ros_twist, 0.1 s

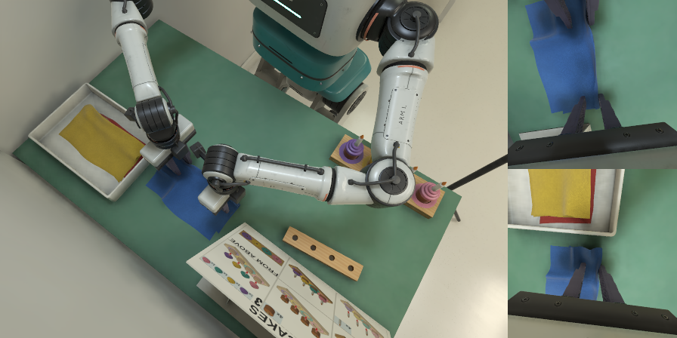R 510 -13 794, 0 0 -100, -100 -8 0, 33. L 493 157 794, 1 0 -100, -100 -10 -1, 31. Base. Camera 610 352 1590, -27 -25 -93, -69 72 0

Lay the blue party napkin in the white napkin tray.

right_twist: {linear: {x: 0.001, y: 0.000, z: 0.004}, angular: {x: 0.00, y: 0.00, z: 0.00}}
right_gripper: {position: 0.033}
left_twist: {linear: {x: 0.000, y: 0.000, z: 0.005}, angular: {x: 0.00, y: 0.00, z: 0.00}}
left_gripper: {position: 0.021}
cmd_vel: {linear: {x: 0.000, y: 0.000}, angular: {z: 0.00}}
